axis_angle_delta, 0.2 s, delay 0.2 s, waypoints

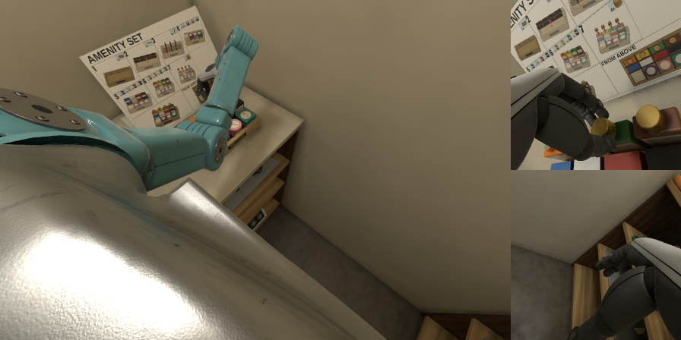R 138 -321 734, 0 0 -100, 88 -48 0, 96, tips 15 -12 123, 21 106 124, 4 106 125. L 452 528 975, 0 1 -100, 40 -92 -1, 21, tips 15 -28 125, 24 -64 126, 6 -64 126. Base. Head 40 58. Camera 86 44 1471, 40 34 -85, 65 -76 0

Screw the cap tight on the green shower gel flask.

right position: 0.1 0.0 0.0; rotation: -0.41 -0.06 0.91 0.5; thumb: 0.0 0.0 0.0
left position: 0.0 0.0 -0.1; rotation: 0.00 0.00 -1.00 23.0; gripper: 0.4; thumb: 0.2 -1.9 -0.6; index: -0.2 0.9 -0.3; middle: 0.0 0.7 -0.3
head: -0.1 0.0
